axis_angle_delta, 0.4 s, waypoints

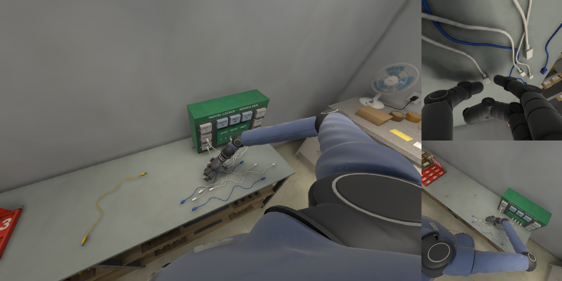R 592 -195 37, -1 67 -74, -84 40 37, 0, tips 0 -28 170, 15 13 178, -15 -25 119. Base. Head -24 47. Camera 130 -41 926, 62 -27 -73, -40 -92 0

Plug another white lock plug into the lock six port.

position: 0.0 0.0 -1.2; rotation: -0.39 -0.71 -0.59 0.2; thumb: 0.0 0.1 -0.1; index: 0.0 0.0 0.0; middle: 0.0 0.0 0.0
base: 0.0 0.0 0.0
